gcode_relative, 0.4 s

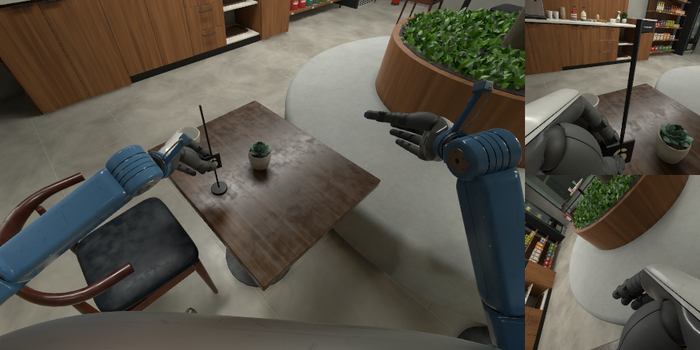R 741 -297 1019, 71 66 -26, 53 -73 -42, 136, tips 21 -15 175, 30 148 177, 6 149 178, -18 150 173, -40 147 146. L 666 200 882, 33 -54 -77, -87 -49 -3, 0, tips 21 -57 176, 30 -79 178, 5 -77 178, -18 -72 173, -39 -75 155. Camera 135 5 1429, 67 4 -74, 7 -100 0

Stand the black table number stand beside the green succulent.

T1 G91 G1 X0.0 Y-0.1 Z0.0
T2 G91 G1 X0.0 Y-0.3 Z-0.4 A0.0 B0.0 C0.0 S3.4
T2 M100 (thumb) 0.0 1.5 -0.4
T2 M100 (index) 0.0 -2.7 -0.5
T2 M100 (middle) -0.1 -4.2 0.4
T2 M100 (ring) 0.0 -1.3 0.0
T2 M100 (little) 0.0 -2.2 0.0
